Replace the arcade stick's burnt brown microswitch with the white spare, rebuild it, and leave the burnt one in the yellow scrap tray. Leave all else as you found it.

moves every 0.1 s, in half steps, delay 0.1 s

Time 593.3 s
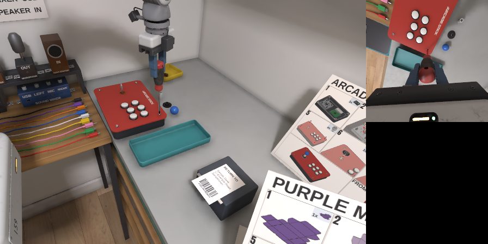C539 R486588413500600500561500579031e440478349

R500502502502616502500
R500502502500616500500
R500502502500616500500
R502502502500608500500
R502502500500568500500
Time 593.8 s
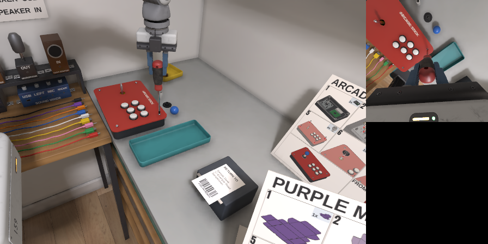C539 R486588413500600500599500484031e440478350

R500502500500524500500
R500502500500504500500
hold
R500500500
R500494500
R500488500500490500500
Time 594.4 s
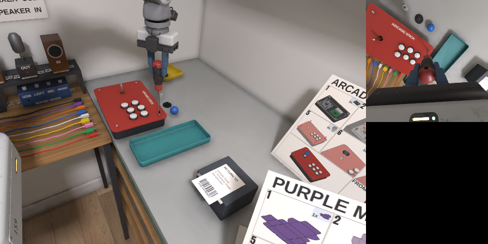C539 R486588414500600500593500464031e440478350

R498488498500450500500
R498494498500408500500
R498498498500388500500
R500500498500386500500
R500500496500386500500
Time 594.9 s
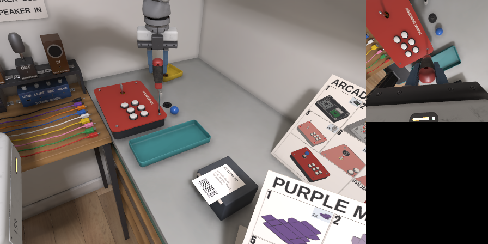C539 R486586413500600500598500520031e440478349

R500500496500384500500
R500498498500384498500
R500498498500384498500
R502498498500384500500
R502498498500384500500
